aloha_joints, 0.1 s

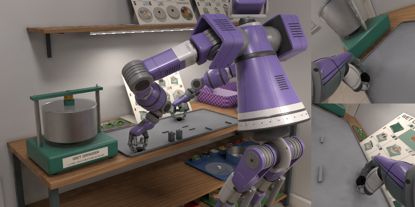R joints 80 22 -90 60 82 -31 -18, 573 -36 23, 0 -1 -100, 62 79 -1, 27, tips 15 23 125, 24 66 125, 6 65 126, -10 40 66. L joints 56 70 -87 118 25 -89 148, 295 384 22, 0 0 -100, -14 -99 0, 27, tips 15 -22 125, 24 -65 125, 6 -64 126, -10 -40 66. Torso joints 480. Base. Camera -968 1081 610, 82 -51 -26, -53 -85 0
[0.970, 1.228, -1.510, 2.059, 0.439, -1.559, 2.575, 0.28, 0.015, -0.022, 0.125, 0.024, -0.065, 0.125, 0.006, -0.064, 0.126, -0.010, -0.040, 0.066, 1.395, 0.378, -1.566, 1.043, 1.424, -0.549, -0.306, 0.29, 0.015, 0.023, 0.125, 0.024, 0.066, 0.125, 0.006, 0.065, 0.126, -0.010, 0.040, 0.066, 0.480, 0.000, 0.000, 0.000]

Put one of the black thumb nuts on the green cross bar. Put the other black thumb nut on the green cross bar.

[0.988, 1.255, -1.496, 2.104, 0.461, -1.585, 2.561, 0.10, 0.017, -0.038, 0.122, 0.023, -0.056, 0.124, 0.006, -0.061, 0.124, -0.010, -0.040, 0.063, 1.429, 0.405, -1.592, 1.100, 1.411, -0.557, -0.251, 0.10, 0.016, 0.040, 0.121, 0.023, 0.057, 0.123, 0.006, 0.063, 0.124, -0.010, 0.040, 0.063, 0.480, 0.000, 0.000, 0.000]
